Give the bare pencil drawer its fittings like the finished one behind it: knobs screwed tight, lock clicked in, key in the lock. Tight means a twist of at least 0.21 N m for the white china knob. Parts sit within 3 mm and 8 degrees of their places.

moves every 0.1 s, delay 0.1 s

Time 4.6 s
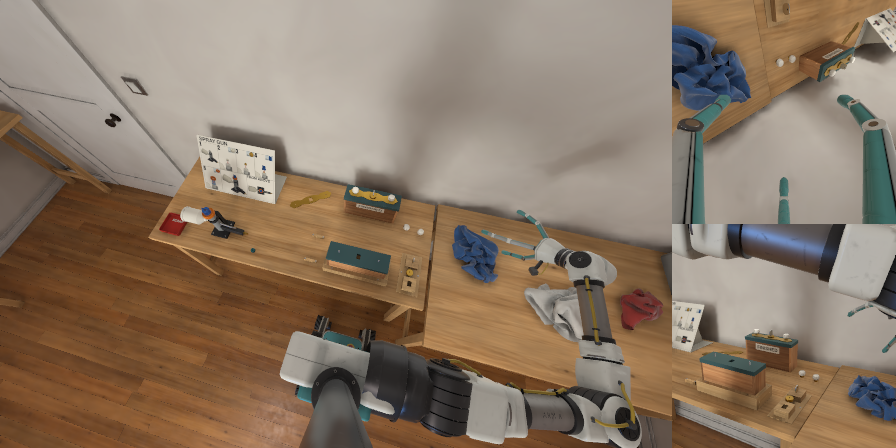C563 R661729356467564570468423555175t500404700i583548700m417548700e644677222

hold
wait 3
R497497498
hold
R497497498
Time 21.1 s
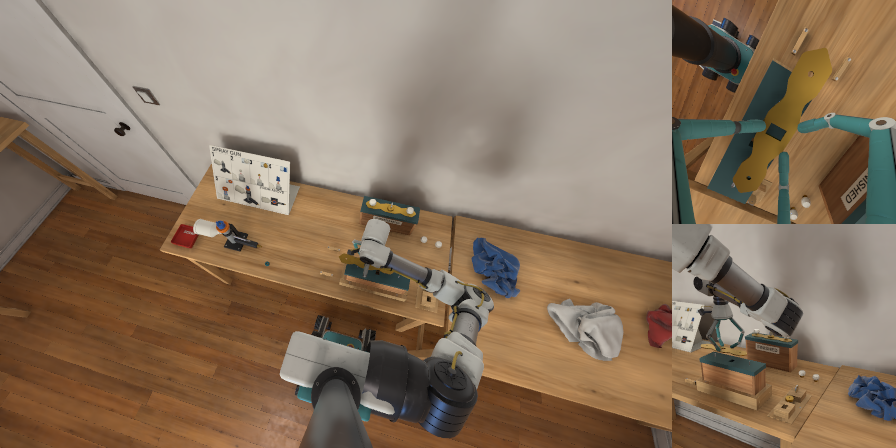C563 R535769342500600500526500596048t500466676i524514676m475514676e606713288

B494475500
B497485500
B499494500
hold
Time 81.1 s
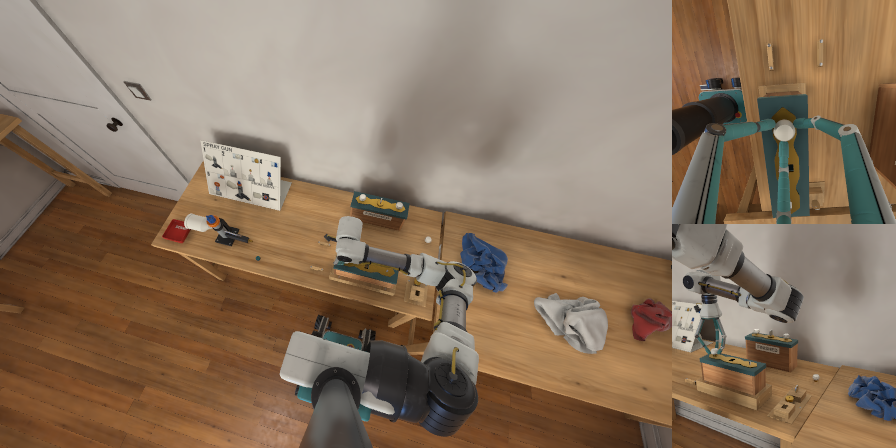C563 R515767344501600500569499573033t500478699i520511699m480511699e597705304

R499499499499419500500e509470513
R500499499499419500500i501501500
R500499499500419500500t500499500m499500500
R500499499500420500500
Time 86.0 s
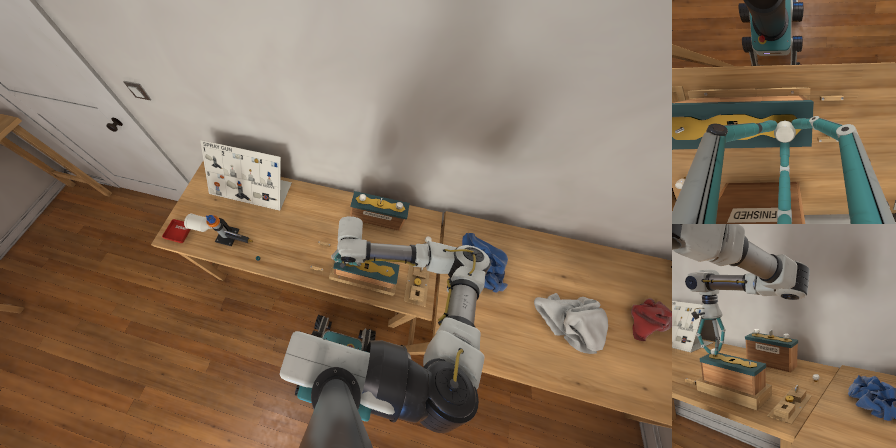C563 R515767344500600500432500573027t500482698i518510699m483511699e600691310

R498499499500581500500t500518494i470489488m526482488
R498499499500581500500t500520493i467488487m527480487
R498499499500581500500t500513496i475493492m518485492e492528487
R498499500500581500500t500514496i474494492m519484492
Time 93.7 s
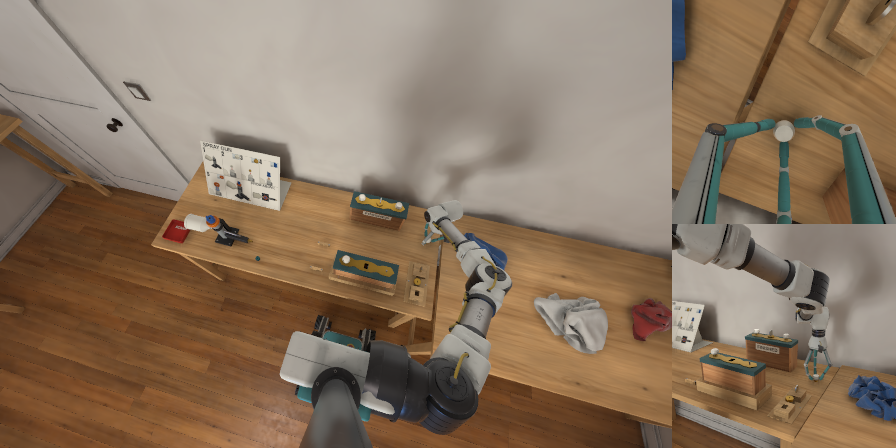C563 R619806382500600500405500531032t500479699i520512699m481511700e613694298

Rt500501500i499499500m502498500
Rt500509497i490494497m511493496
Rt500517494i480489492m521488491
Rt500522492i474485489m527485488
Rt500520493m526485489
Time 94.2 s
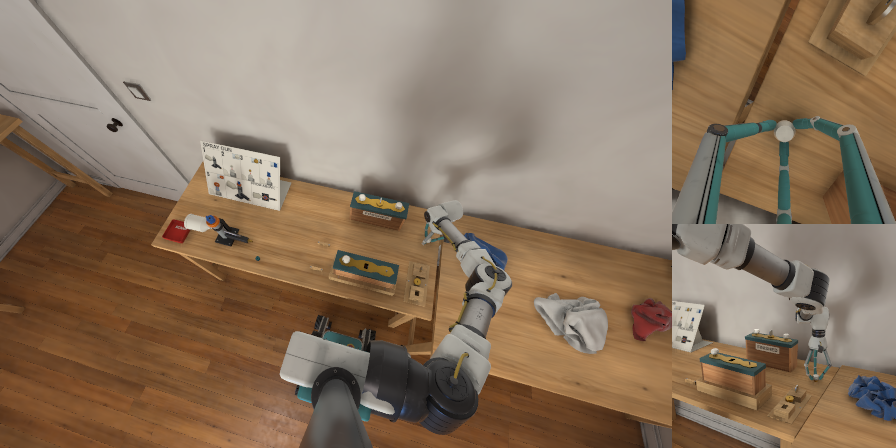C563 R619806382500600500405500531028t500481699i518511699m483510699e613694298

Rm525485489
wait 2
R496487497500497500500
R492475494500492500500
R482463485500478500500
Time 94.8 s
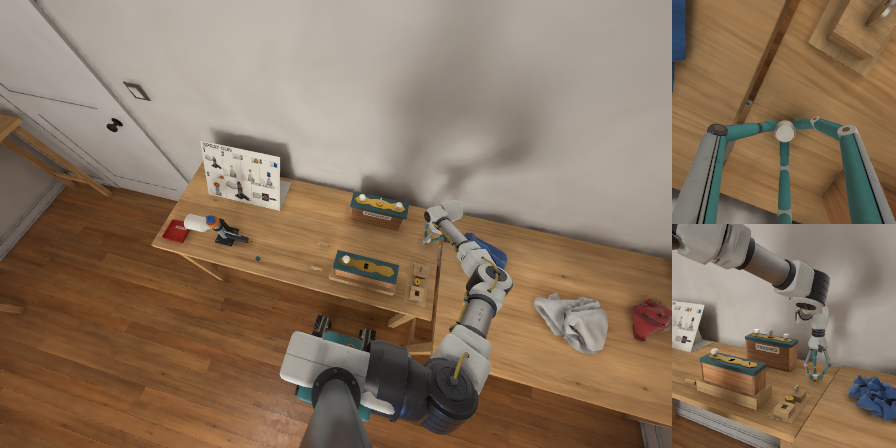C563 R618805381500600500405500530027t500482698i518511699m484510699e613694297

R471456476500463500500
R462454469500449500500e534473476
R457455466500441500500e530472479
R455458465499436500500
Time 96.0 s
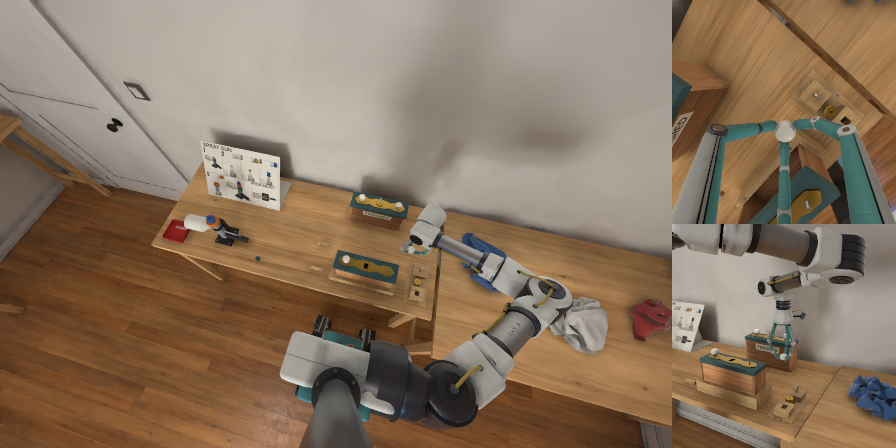C563 R583771355501600500497500400027t500482698i518511699m484510699e633674283

R451471461499433500500
R449473459500437500500e500486504
R449477459499444501500t500518494i475484489e498487507
R453486463499458500500
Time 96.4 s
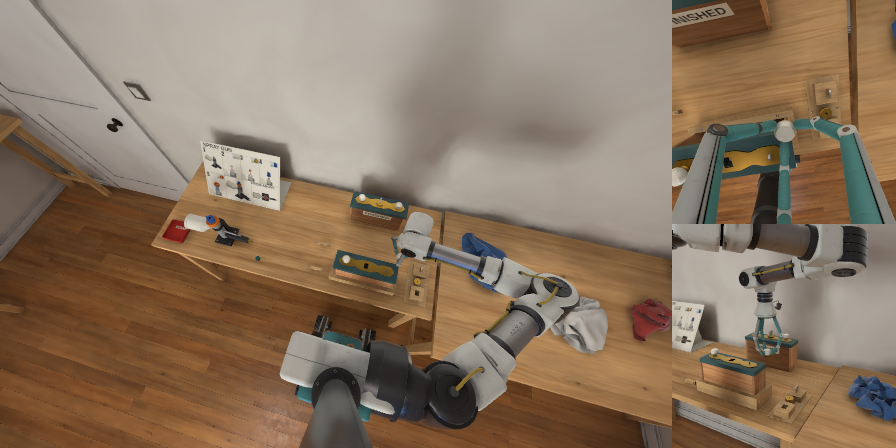C563 R568763343501600501563500422027t500482698i518511699m484510699e634670284

R461495469499472500500
R473504479500485500500
R484509487500493501500
R492508493
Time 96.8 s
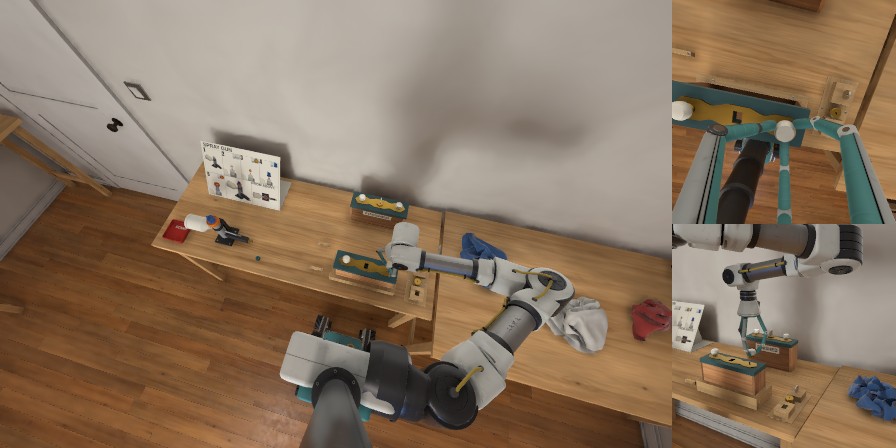C563 R557761334501600500584500445027t500481698i518511699m484510699e632669287

R496506497
hold
hold
hold
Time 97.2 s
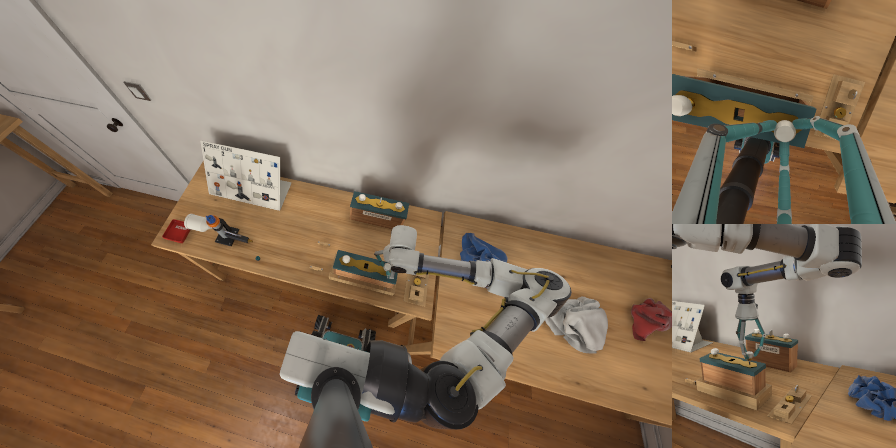C563 R556763333500600500584500446027t500481698i518511699m484510699e632670287

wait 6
R499500499
R500501497500499499500
R500503496
R500504497
R499505498500499500500
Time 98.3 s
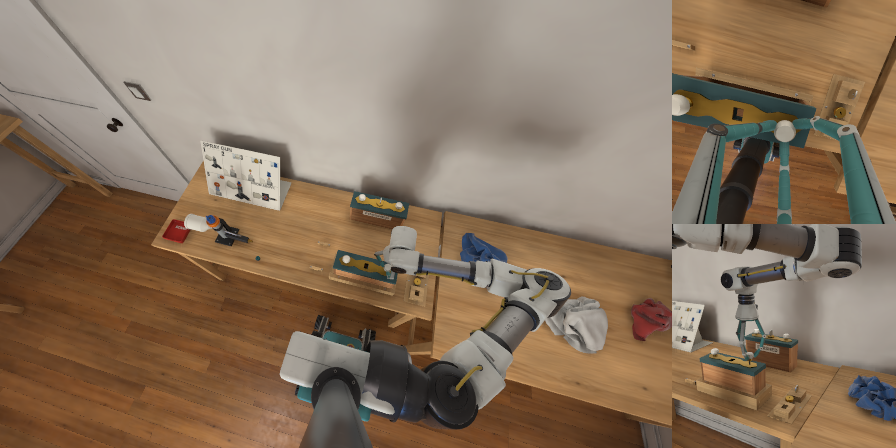C563 R556764333500600500585500447027t500481698i518511699m484510699e632671287

R499506499
R499506499
R499505499
hold
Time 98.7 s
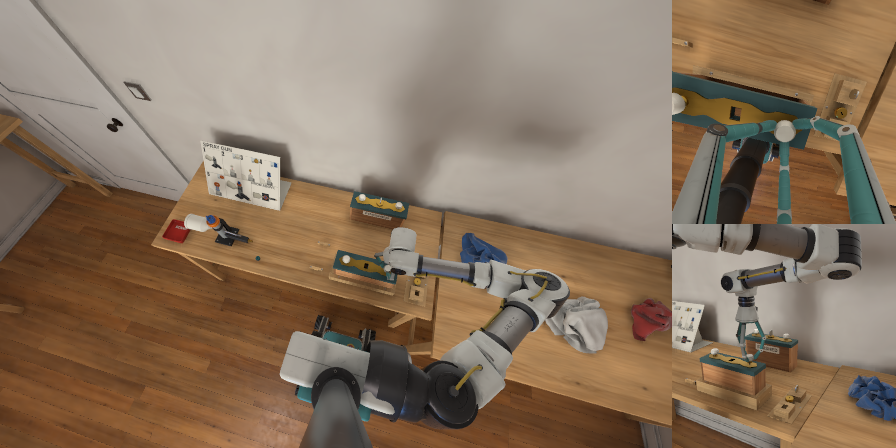C563 R556766333500600500585500447027t500481698i518511699m484510699e632672287

hold
hold
R499500500500506500500
R499500500500514500500
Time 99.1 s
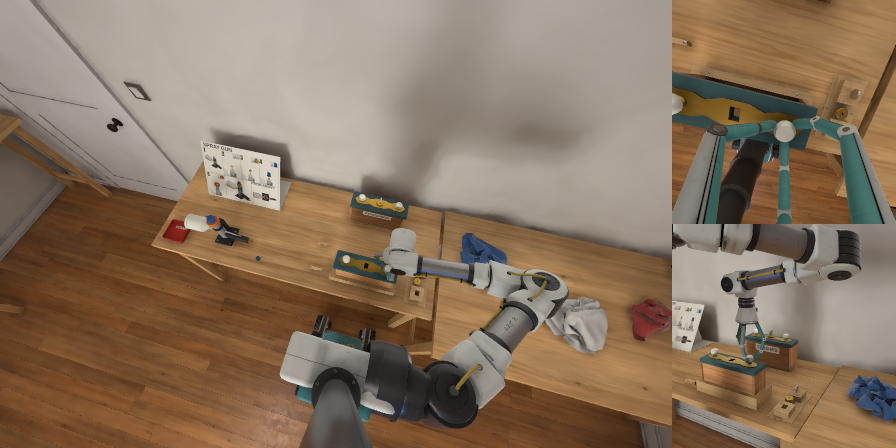C563 R556767333500600500585500447027t500481698i518511699m484510699e632672287

R499500500500534500500i474484489m524484490
R499500500500555500500
R500500501500570500500
R500500501501578500500
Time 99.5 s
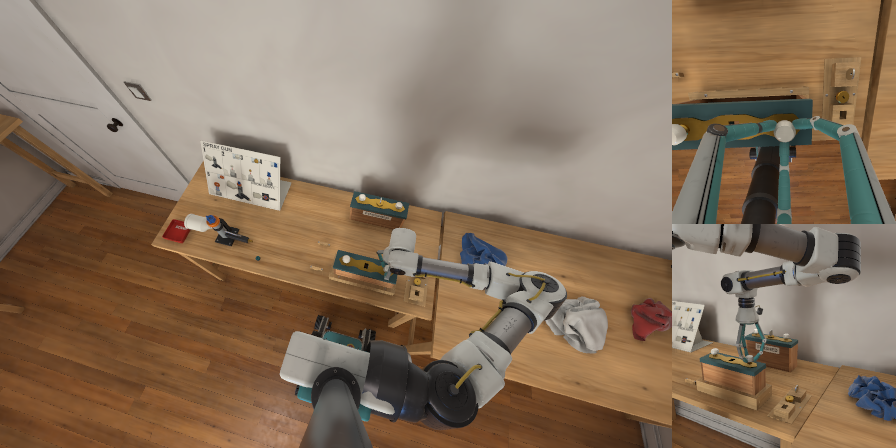C563 R556767333500600500567500426027t500481698i518510699m484510699e632674286

R500500500501581500500e502514491
R500500500501582500500
R501500500500582500500
R501500499500582500500
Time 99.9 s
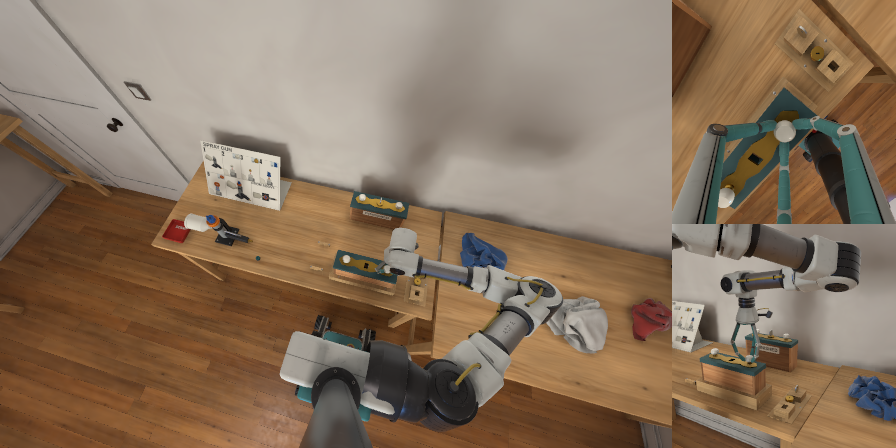C563 R556767333500600500478500402027t500481698i518510699m484510699e632679284

R501500499500583500500
R500500499500583500500
R500500498500582500500
R500500498500582500500e499516490
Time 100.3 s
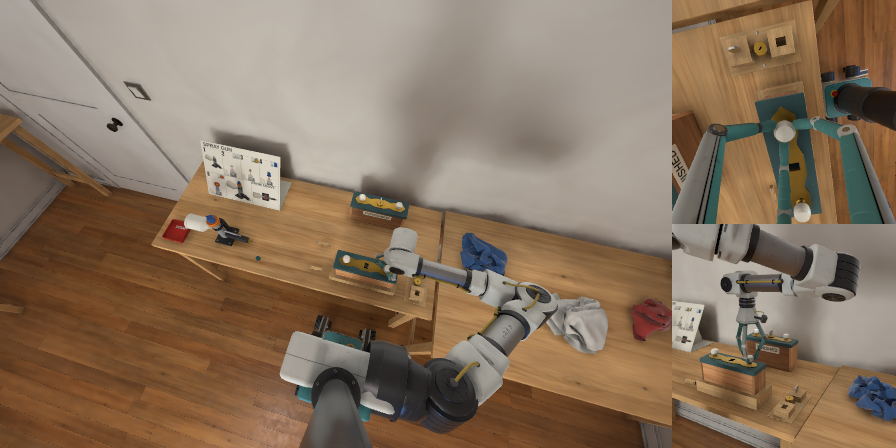C563 R557767333500600500411500455027t500481698i518511699m483510699e631684282

R500500498500582500500
R499500498500582500500
R499500498500582500500
R498500498500582499500
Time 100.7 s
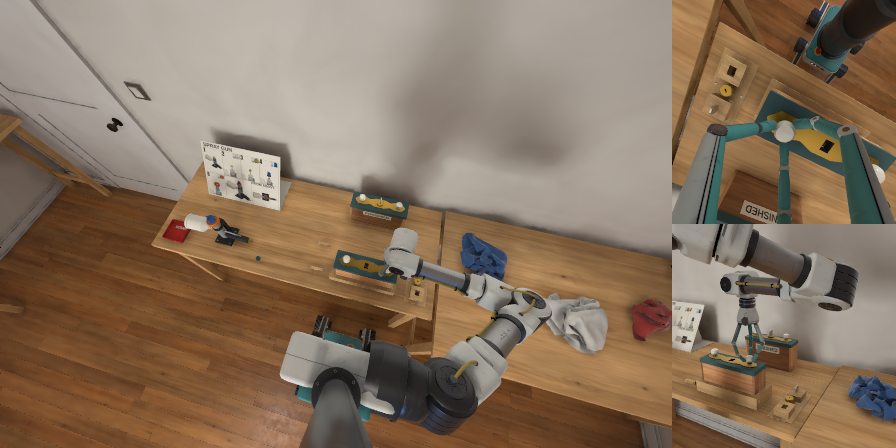C563 R557767333500600500408500540027t500481698i518511699m483510699e631690279

R498500498500582500500e496517492
R498500498500581500500
R498500498500581500500
R497500498500582500500
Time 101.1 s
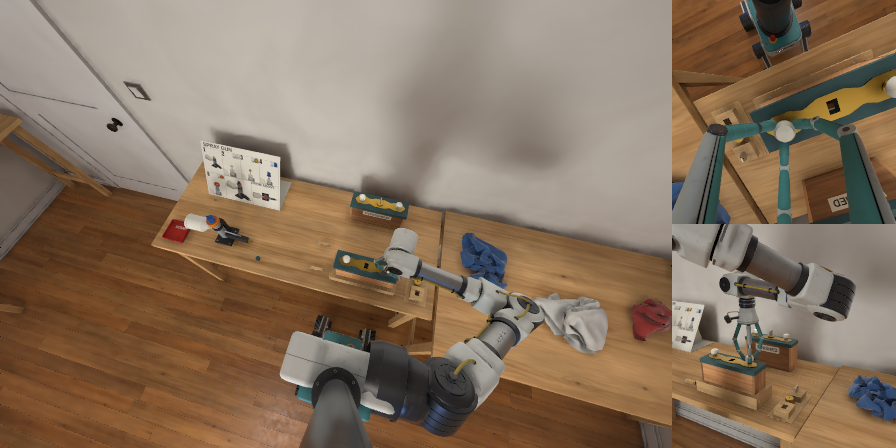C563 R557767332500600500462500593027t500481698i518511699m484510699e629695277

R497500499500582500500
R497500499500582500500
R497500500500582500500e491521490
R497500500500582500500
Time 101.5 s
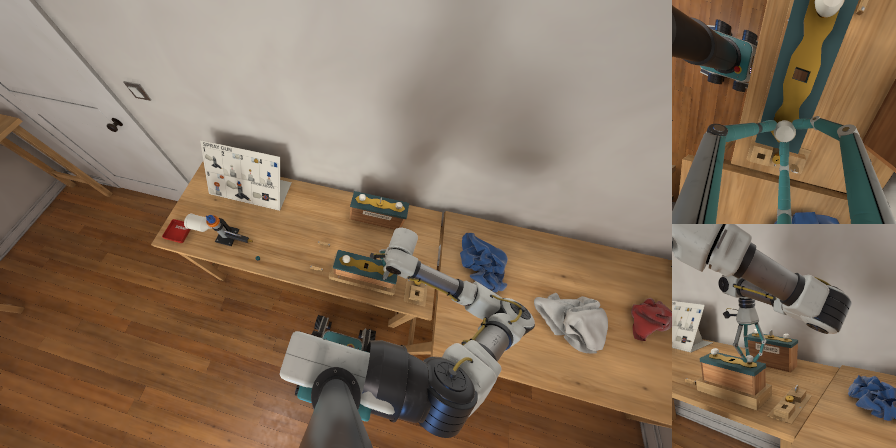C563 R557767332500600500557500582027t500481698i518510699m484510699e626702275

R498500500500582500500
R498500500501578500500
R498499500501557500500
R498499500500533500500
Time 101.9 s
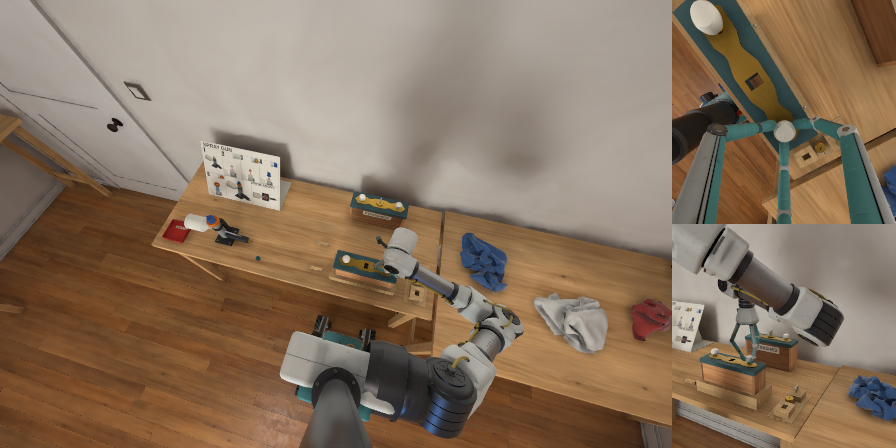C563 R556767333500600500598500520027t500481698i518510699m484510699e622710272

hold
R498500500500505499500t500515496i478486490m520486491
Ri476485490m521485491
Rt500518494i474484488m524484489
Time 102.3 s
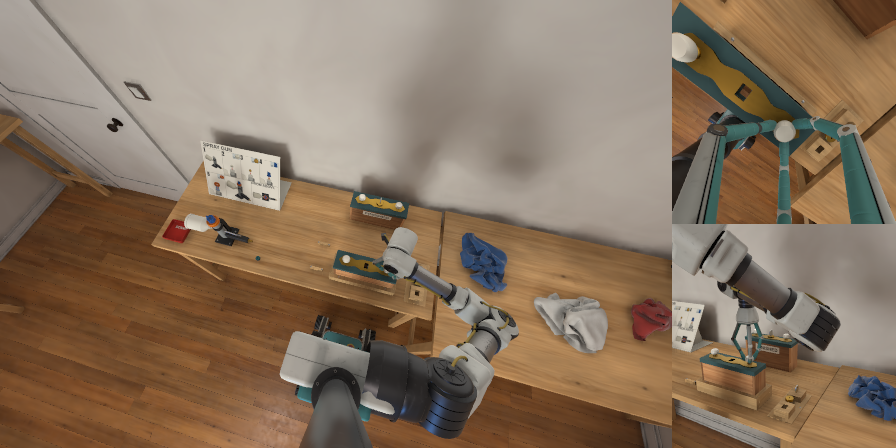C563 R556767333500600500600500492027t500481699i518510699m483510699e620713271

R498500500500500500500
Rt500514496i481488492m519488493
R498499500500498500500t500505499i493496498m506496498
R498499500500493500500t500499500i501500500m499500500
R498500500500473500500t500498500i501500500m499500500e510487502
R499500499500450500500t500498500i502500500m499500500
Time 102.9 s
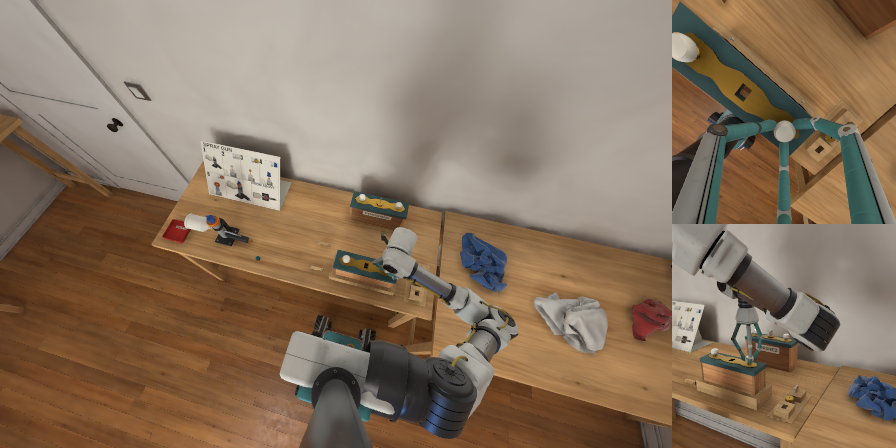C563 R556767333501600500600499492028t500481699i518511699m482510699e620713272

R499499499500433500500t500497500i502500500m499501500
R499499498500424500500t500497500i503501500m499503500
R499499498500421500500i501501500m499502500
R499499499500420500500
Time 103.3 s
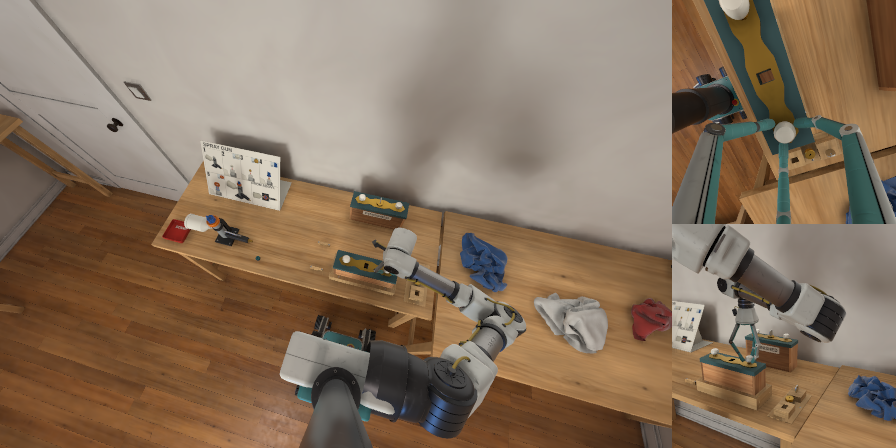C563 R556767333501600500586499551035t500477699i521512699m479512699e624707273

R500499499500419500500t500499500m498501500e513475506
R500499499499419500500t500498500i501500500
R500499499499419500500
R500498499499419500500
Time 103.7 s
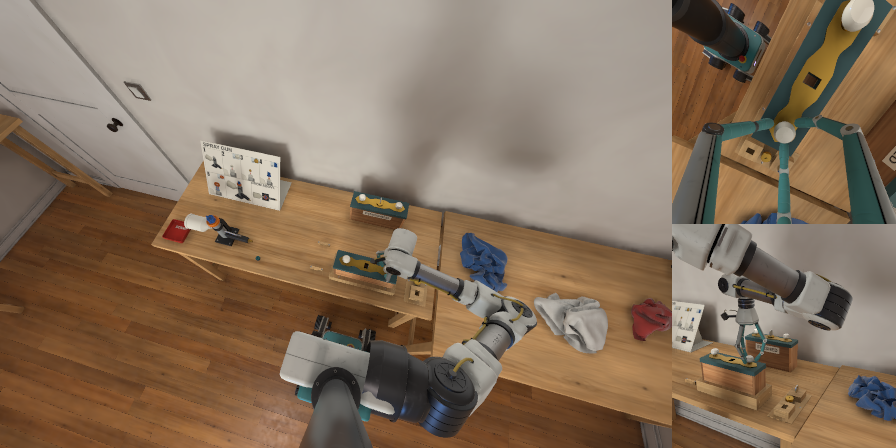C563 R556767332500600500517500599038t500475699i522513699m478513699e627700276

R500499499500419500500
R500499500500419500500t500500501i500501501e508478505
R500499500500419500500
R499499500500419499500
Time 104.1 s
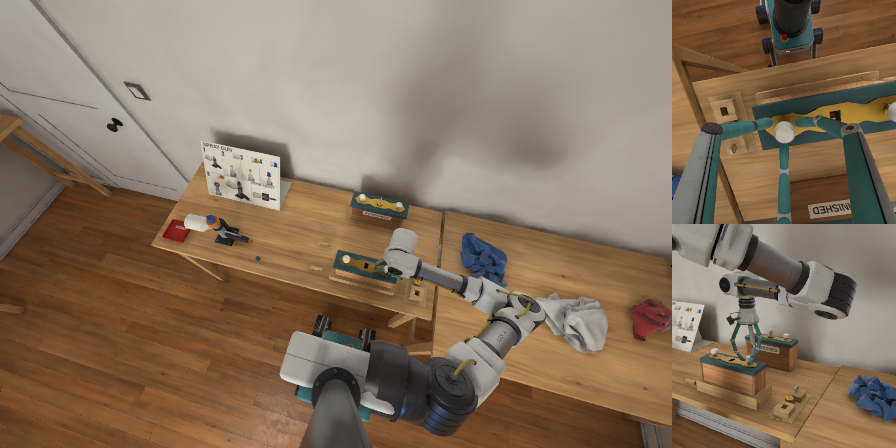C563 R557767332500600500444500583040t500474699i523513699m477513699e629694278

R499499500500419499500
R498499500500419500500
R499498501500419500500
R498498501500419500500e504480507
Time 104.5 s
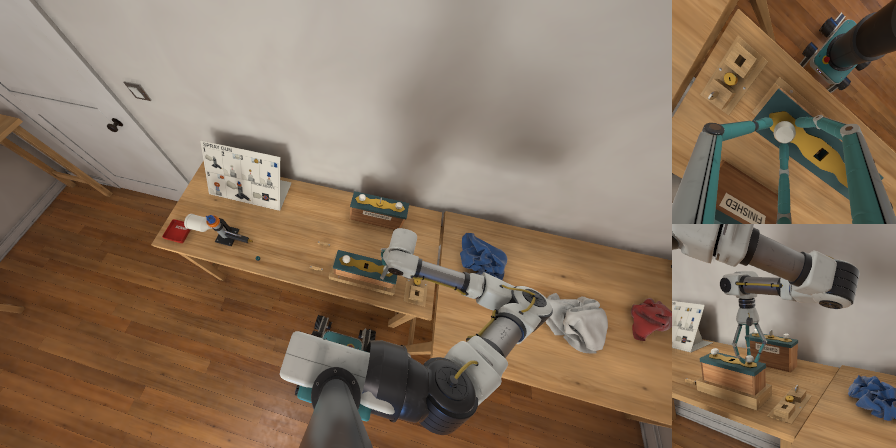C563 R557767333501600500401500510040t500474700i523514700m477513699e631688280

R498499500500419499500
R498499500500419499500
R498499499500419499500
R498499499499419500500
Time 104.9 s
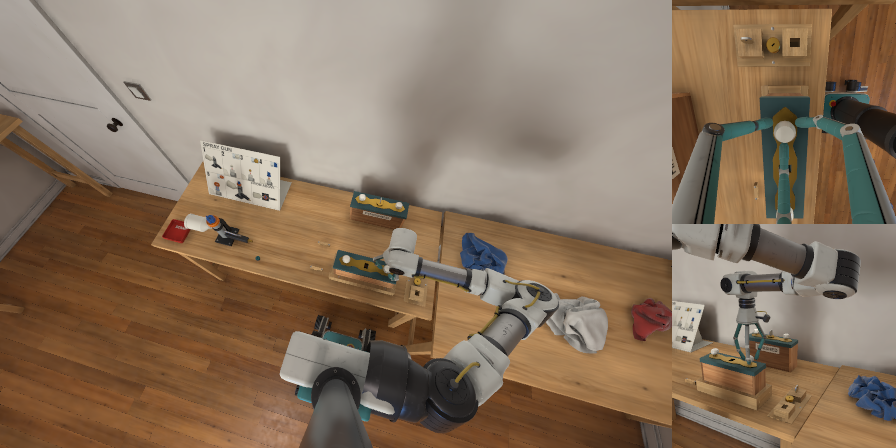C563 R557767333500600500436501423040t500474700i523514700m477513699e631682283

R498499499499419500500
R498499499499419500500e502482505
R498499499500419500500
R498499499500423500500
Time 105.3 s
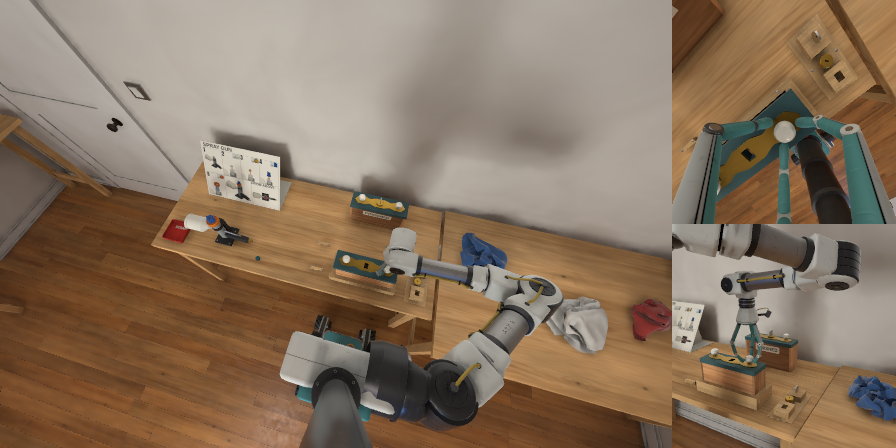C563 R556767333500600500518500402040t500474700i523514700m477513699e631677285

R498499499500443500500
hold
R499499499500485500500
hold
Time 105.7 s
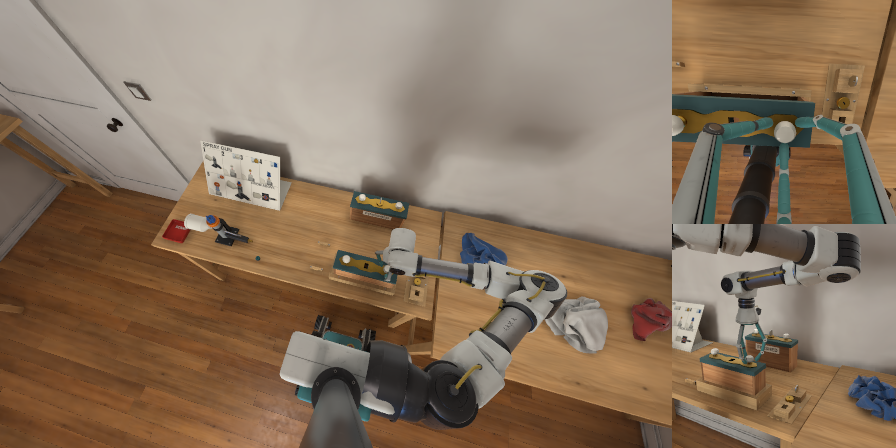C563 R556767333500600500576500435040t500474700i523514700m477513699e631673287

hold
hold
hold
R498498500500502500500t500504500i497498500m502498500
R499498500500508500500t500506500i495497500m504497500
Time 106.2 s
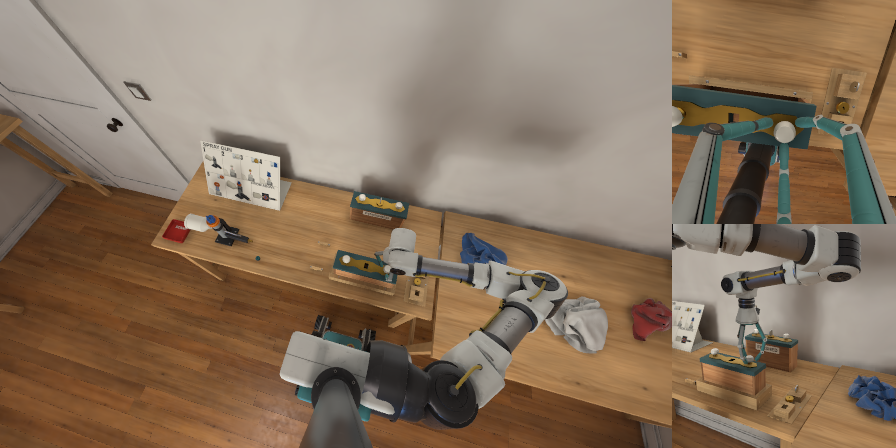C563 R556767333500600500579500439040t500474700i523514700m477513699e632673287

R499498500500528500500t500506500i495497500
R499499499500550500500t500506500i495497500m504498500
R500499499500567500500t500506500i499500500m501500500e502511492
R500499499500576500500t500505498i493497497m505496498
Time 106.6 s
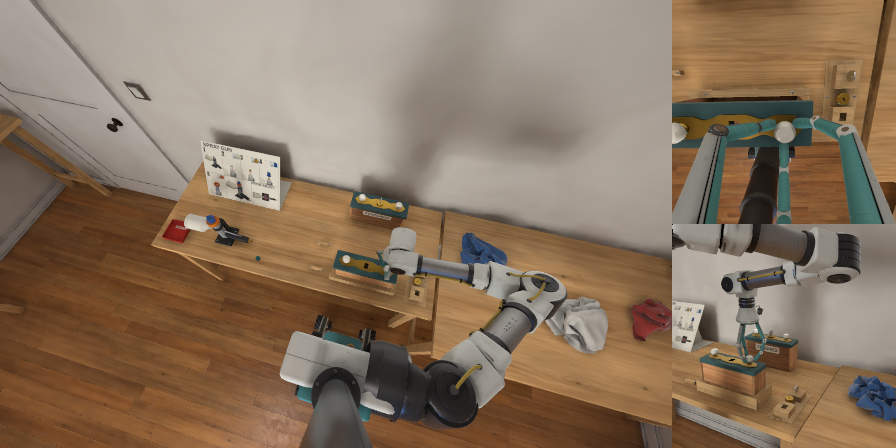C563 R556767333500600500569500427031t500480700i519511700m480512700e632674286

R500499499500579499500t500512495i482492493m515490494
R500499498500581499500t500519492i473487489m524485490
R500498499501581499500t500522492i472486489m526485489
R500498498501581500500t500514495i480491493m518489493
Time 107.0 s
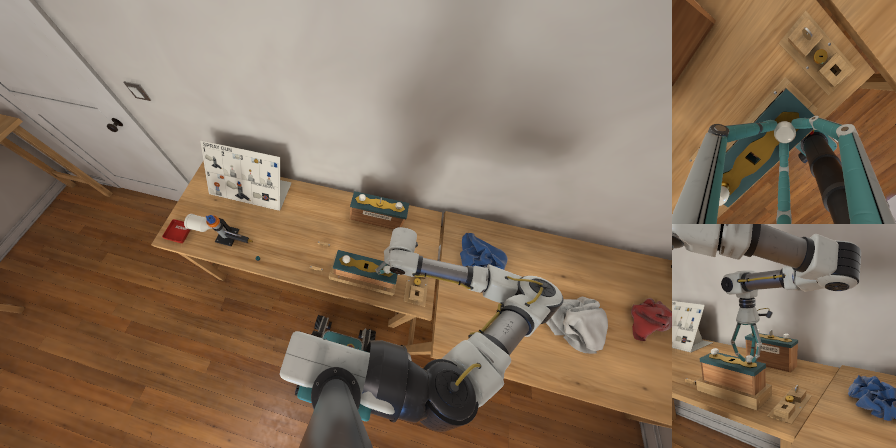C563 R557767333500600500485500401027t500482699i518509699m482511699e631679284

R499498498501581500500e501514490
R499498498500581500500
R499498499500581500500t500514496
R499498499500582500500
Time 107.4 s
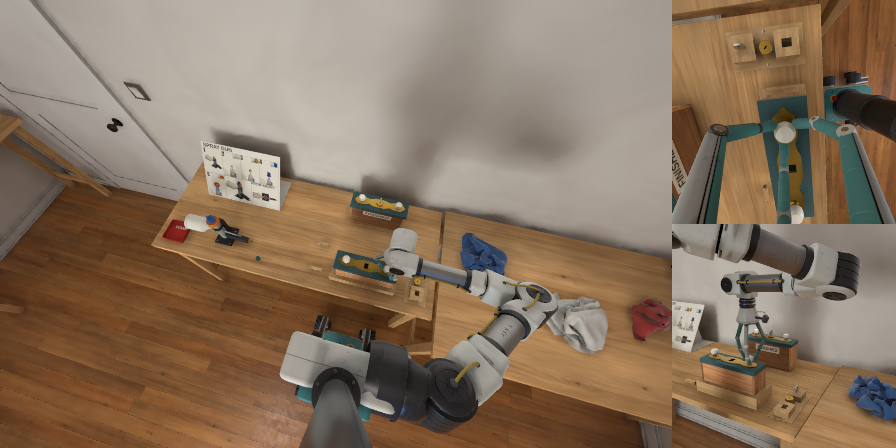C563 R557767333500600500415500448027t500482699i518509699m482511699e631684281

R498498499501582500500
R498498499501582500500e498516491
R498498499500581500500
R498498499500581500500
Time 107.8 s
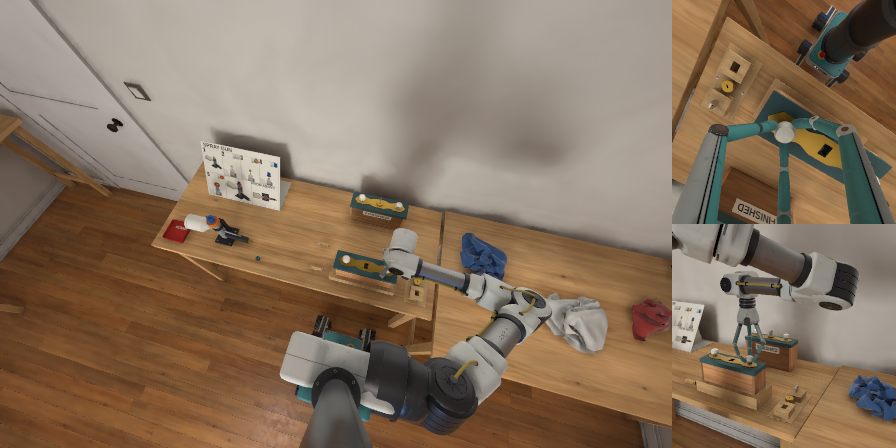C563 R557767332500600500402500522027t500482699i518509699m482511699e630690279

R498498499500581500500
R498498499500581500500
R498498499500582500500e496517491
R498498499500582500500
